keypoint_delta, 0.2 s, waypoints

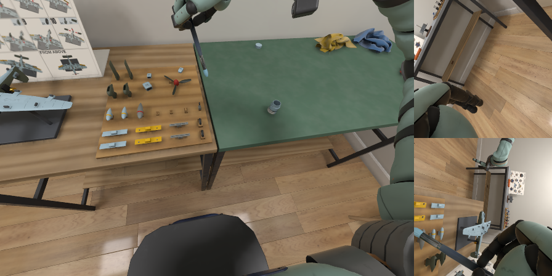R -25 120 287, -39 74 55, -82 0 -58, 0, tips 14 29 90, 16 45 93, 6 37 56. L -550 407 -163, 4 98 -21, 100 -4 3, 81, tips 13 10 103, 18 -89 104, 3 -90 105. Base. Camera 1222, 4 87 49, 100 -5 0

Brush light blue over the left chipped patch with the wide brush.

R498500500505500502497500497t500504498i501496497m500500500 L499501499500499502500500502 B511551500
